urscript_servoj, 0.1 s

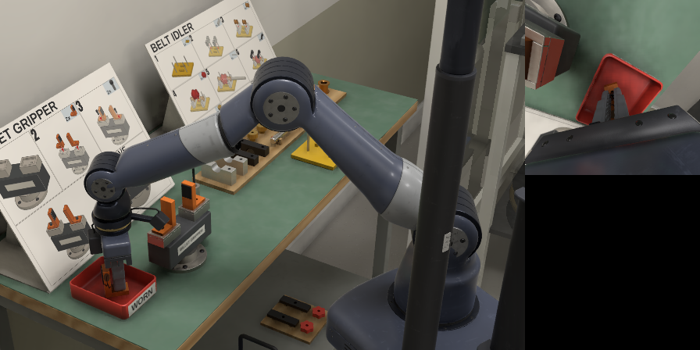R joints -53 55 60 0 66 -18, 405 459 929, -1 0 -100, -94 33 1, 9. Torso joints 530. Base. Camera -770 936 1934, 70 -47 -53, -56 -83 1
servoj([-0.9230, 0.9549, 1.0442, 0.0055, 1.1444, -0.3104])
rq_move(234)
set_torso([0.530])
set_base([0.000, 0.000, 0.0000])

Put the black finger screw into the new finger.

servoj([-0.9229, 0.9357, 1.0437, 0.0057, 1.1603, -0.3149])
rq_move(255)
